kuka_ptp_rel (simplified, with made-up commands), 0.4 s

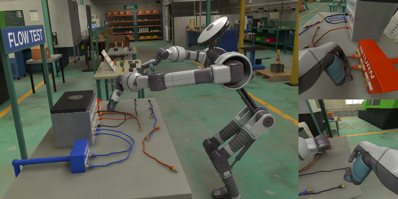R joints 141 99 -97 132 -105 54 -106, 601 -399 198, 22 50 -84, 91 -41 0, 10, tips 24 37 133, 26 80 135, 9 54 93. L joints 119 -7 -97 55 -128 104 -9, 914 -143 17, 54 -2 -84, 13 -99 11, 11, tips 24 -36 133, 26 -81 135, 9 -54 93. Torso joints 315. Base. Camera 756 1872 667, -7 -96 -28, -99 9 -5

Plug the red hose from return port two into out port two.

R: PTP_REL {A1 -1.70, A2 -5.80, A3 -1.12, A4 3.61, A5 -6.05, A6 -0.82, A7 8.79}
R: GRIP(10.1)
L: PTP_REL {A1 6.93, A2 9.51, A3 -1.83, A4 20.49, A5 4.79, A6 1.98, A7 1.36}
L: GRIP(10.1)
L: SET_index({index_x 0.2, index_y 2.0, index_z -0.1})
